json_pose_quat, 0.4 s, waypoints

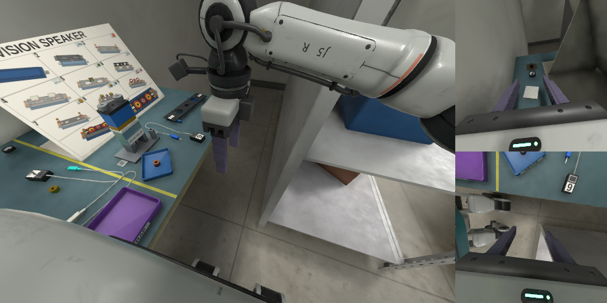R 386 100 72, 0 0 -100, 100 -3 0, 80. L 547 765 59, 89 -1 -46, -1 -100 0, 64. Base. Camera 145 24 359, 64 21 -74, 31 -95 0
{"right": {"position": [0.386, 0.100, 0.072], "rotation": [0.002, -0.719, -0.695, 0.001], "gripper": 0.080}, "left": {"position": [0.547, 0.765, 0.059], "rotation": [0.003, 0.854, -0.005, 0.521], "gripper": 0.064}, "base": [0.000, 0.000, 0.000]}

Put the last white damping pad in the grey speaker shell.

{"right": {"position": [0.386, 0.100, 0.071]}, "left": {"position": [0.549, 0.767, 0.017], "rotation": [0.003, 0.858, -0.004, 0.514]}}
